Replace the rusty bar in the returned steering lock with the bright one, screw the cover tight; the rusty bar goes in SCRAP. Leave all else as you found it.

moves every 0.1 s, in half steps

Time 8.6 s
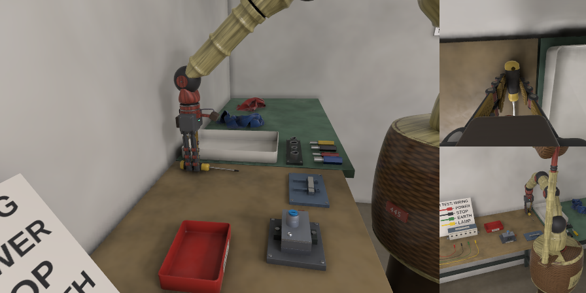C521 R474595460500600500522500598032e556465434

R503468498
R505444497501502502500
R512430493503506501500
R526428482504516502500
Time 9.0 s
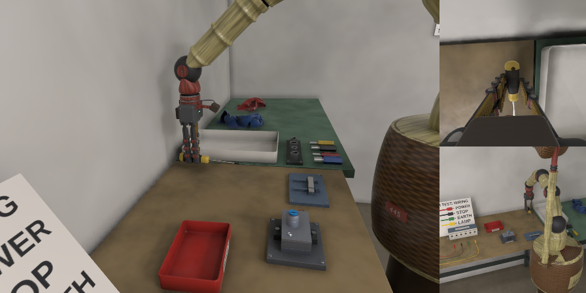C521 R475586460499600501524499597032e560458432

R544438469507526503500
R564454455511538507500
R578470444514548508500
R589482438516556507500
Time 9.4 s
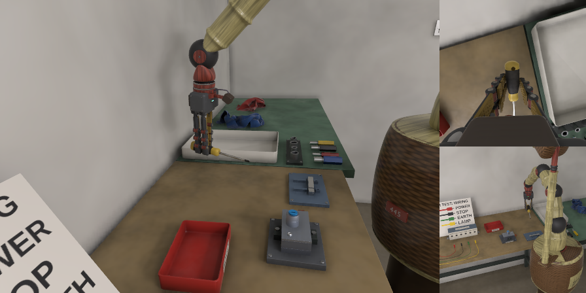C521 R487576452495599509549495587032e571443424

R592486436517558509500
R592488436517558509500
R594488435515558510500
R592488436515560510500
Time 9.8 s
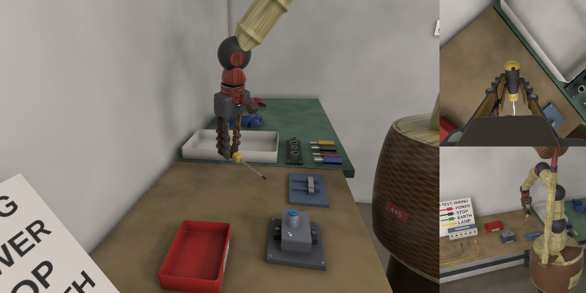C521 R504575440494597522577491563032e584433412

R594490435515560510500
R594488435516560507500
R592488436516560507500
R590490437515558510500
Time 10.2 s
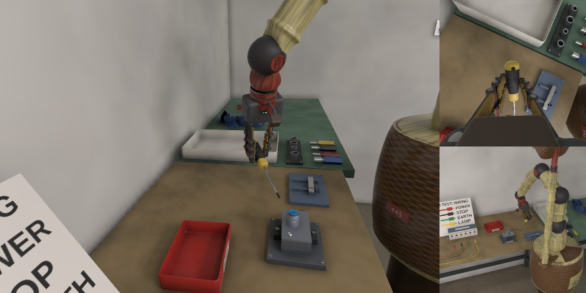C521 R526573425500593537598493518032e595429402

R586494442514556508500
R574498452511548507500
R555502463508538505500
R536506479505524501500
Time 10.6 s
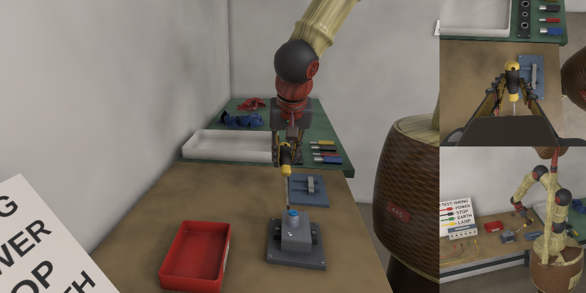C521 R542573414507589544599500484032e601429395

R519506489502512499500
hold
R503498501498502501500
hold
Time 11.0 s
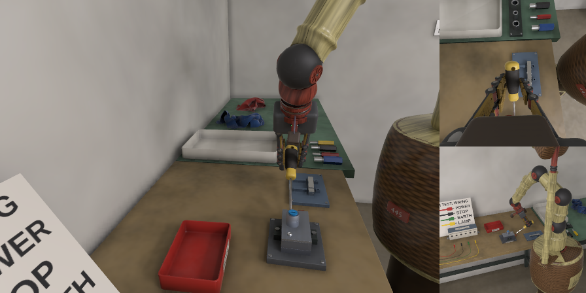C521 R544574413510589544598500479032e601430394

hold
hold
hold
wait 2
R502498503
